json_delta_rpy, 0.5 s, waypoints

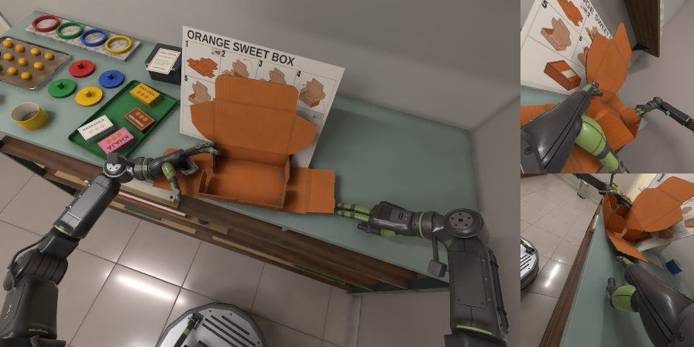R 612 -191 859, -5 4 -100, 7 100 4, 58, tips 24 76 101, 27 144 96, 4 154 102, -9 38 59, -21 38 54. L 495 278 910, -6 -99 -12, -98 9 -19, 96, tips 17 31 114, 28 -144 96, 21 -130 118, -10 -37 59, -21 -38 54. Base. Camera 299 24 1510, 43 18 -89, 49 -87 6

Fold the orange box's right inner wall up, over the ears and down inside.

{"right": {"position": {"x": 2.3, "y": 21.0, "z": -3.5}, "rotation": {"roll": -1.4, "pitch": -3.4, "yaw": 0.0}, "thumb": {"thumb_x": -0.3, "thumb_y": -0.6, "thumb_z": 0.1}, "index": {"index_x": 0.0, "index_y": 0.2, "index_z": -0.2}, "middle": {"middle_x": 0.0, "middle_y": -0.3, "middle_z": 0.1}, "ring": {"ring_x": -0.1, "ring_y": 0.0, "ring_z": -0.4}, "little": {"little_x": 0.3, "little_y": 0.0, "little_z": 0.1}}, "left": {"position": {"x": 0.1, "y": -0.4, "z": -8.7}, "rotation": {"roll": -0.1, "pitch": 2.8, "yaw": -0.1}, "thumb": {"thumb_x": 0.3, "thumb_y": 0.4, "thumb_z": -0.3}, "index": {"index_x": -1.8, "index_y": 0.6, "index_z": 0.8}, "middle": {"middle_x": -11.9, "middle_y": 5.1, "middle_z": 3.8}, "ring": {"ring_x": -0.2, "ring_y": 0.1, "ring_z": -0.4}, "little": {"little_x": 0.5, "little_y": -0.1, "little_z": 0.2}}}
